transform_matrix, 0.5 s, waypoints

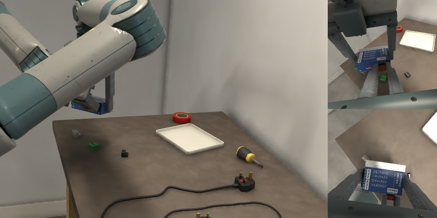R 616 -191 130, 8 0 -100, 5 -100 0, 101. L 565 -220 144, 80 4 -60, 5 -100 0, 20. Camera -452 -926 612, 84 40 -35, 45 -89 7
right matrix: 0.996 0.048 0.082 0.616 0.047 -0.999 0.004 -0.191 0.082 -0.001 -0.997 0.130; gripper: 0.101
left matrix: 0.596 0.050 0.801 0.565 0.030 -0.999 0.039 -0.220 0.802 0.001 -0.597 0.144; gripper: 0.020

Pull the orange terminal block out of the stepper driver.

right matrix: 0.994 0.054 0.091 0.619 0.054 -0.999 0.004 -0.192 0.091 0.001 -0.996 0.131; gripper: 0.091
left matrix: 0.600 0.051 0.799 0.545 0.030 -0.999 0.042 -0.221 0.800 -0.001 -0.600 0.147; gripper: 0.000
